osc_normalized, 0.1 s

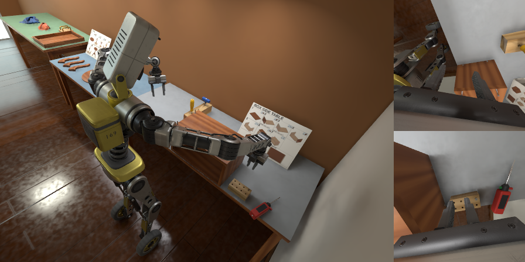R 480 -508 916, 2 2 -100, 8 -100 -2, 23. L 417 233 1033, -14 -32 -94, 91 -42 0, 60. Base. Camera -301 -732 1780, 58 48 -66, 70 -71 9

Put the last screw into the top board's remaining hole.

[-0.058, -0.070, -0.114, -0.003, 0.007, -0.004, 0.58, 0.000, 0.000, 0.000, 0.000, 0.000, 0.000, -0.10, 0.000, 0.000, 0.000]
